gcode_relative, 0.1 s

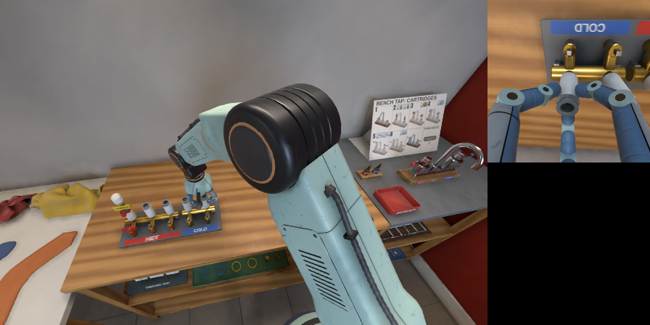R 469 266 969, 8 -4 -100, 49 87 1, 25, tips 0 -19 146, 15 9 146, -22 11 146. Base. Head -11 45. Camera 50 195 1561, 69 -13 -71, -18 -98 0

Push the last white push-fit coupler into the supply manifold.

G91 G1 X0.8 Y-2.7 Z10.5 A-0.2 B0.0 C0.5 S48.9
M100 (thumb) 0.0 -6.6 0.3
M100 (index) 6.5 3.5 0.4
M100 (middle) -3.3 2.4 0.3
